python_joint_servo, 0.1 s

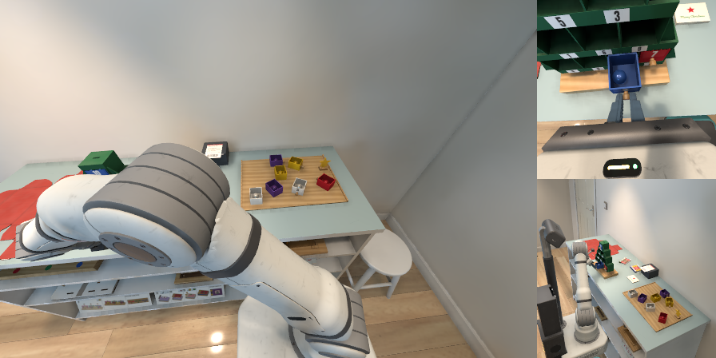R joints -74 31 93 -42 54 97, 340 546 83, 57 1 -82, 4 -100 2, 11. Torso joints 408. Base. Camera 5 143 584, 72 -7 -69, -9 -100 0
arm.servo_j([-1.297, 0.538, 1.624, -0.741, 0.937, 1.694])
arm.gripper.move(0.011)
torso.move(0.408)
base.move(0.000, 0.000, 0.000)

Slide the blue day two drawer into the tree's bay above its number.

arm.servo_j([-1.289, 0.539, 1.620, -0.743, 0.934, 1.688])
arm.gripper.move(0.000)
